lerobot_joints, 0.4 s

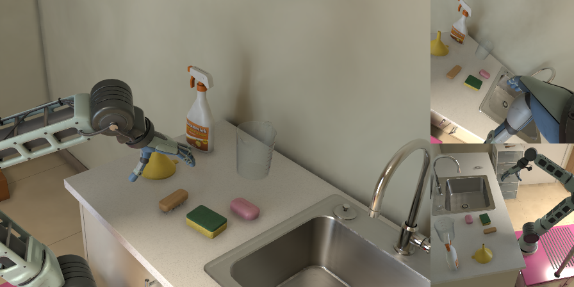R joints 15 -37 -21 104 6 78 -30, 418 -244 299, 0 0 -100, 100 -8 0, 81, tips 12 -25 95, 18 105 94, 3 106 94, -11 106 92, -24 98 78. Camera -155 -1073 989, 56 64 -52, 77 -64 4
{"j1.pos": 14.6, "j2.pos": -37.1, "j3.pos": -20.5, "j4.pos": 104.5, "j5.pos": 5.5, "j6.pos": 78.2, "j7.pos": -29.7, "grip.pos": 100, "thumb_x.pos": 12.5, "thumb_y.pos": -24.5, "thumb_z.pos": 95.0, "index_x.pos": 17.6, "index_y.pos": 105.2, "index_z.pos": 93.6, "middle_x.pos": 3.2, "middle_y.pos": 106.1, "middle_z.pos": 94.4, "ring_x.pos": -10.6, "ring_y.pos": 105.9, "ring_z.pos": 91.8, "little_x.pos": -23.9, "little_y.pos": 97.8, "little_z.pos": 78.1}

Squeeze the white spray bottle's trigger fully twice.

{"j1.pos": 23.9, "j2.pos": -30.7, "j3.pos": -5.7, "j4.pos": 104.3, "j5.pos": 3.4, "j6.pos": 70.0, "j7.pos": -10.1, "grip.pos": 100, "thumb_x.pos": 12.5, "thumb_y.pos": -22.6, "thumb_z.pos": 96.2, "index_x.pos": 17.6, "index_y.pos": 100.2, "index_z.pos": 97.6, "middle_x.pos": 3.2, "middle_y.pos": 101.1, "middle_z.pos": 98.4, "ring_x.pos": -10.6, "ring_y.pos": 101.5, "ring_z.pos": 95.3, "little_x.pos": -23.9, "little_y.pos": 98.3, "little_z.pos": 77.6}
